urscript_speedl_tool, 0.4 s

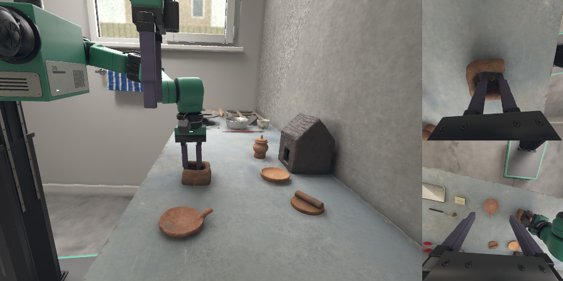R -91 37 357, 0 100 0, -13 0 99, 80. L -43 270 556, 5 100 -3, -100 5 -1, 24. Camera 284, 1 29 96, 100 -3 0

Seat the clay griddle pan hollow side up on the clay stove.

speedl(in_tool([0.011, -0.008, 0.015, 0.00, 0.01, 0.00]), a=5) # right
rq_move(128) # right
speedl(in_tool([0.002, -0.002, -0.017, 0.00, 0.00, 0.00]), a=5) # left
rq_move(189) # left
